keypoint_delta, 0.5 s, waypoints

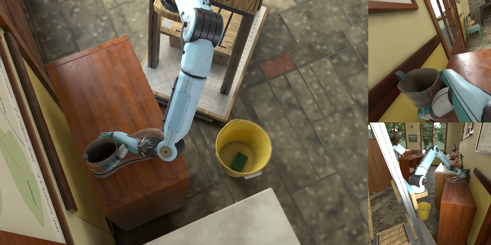R -236 1425 346, -75 44 -49, -55 0 84, 68, tips 16 5 126, 21 88 125, 4 88 125, -13 87 122, -27 87 109. Camera 2402, 2 95 31, 100 -2 0

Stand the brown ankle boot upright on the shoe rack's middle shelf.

R632498660483506523507506503t499532498i500477498m501488498r500493500l500500500
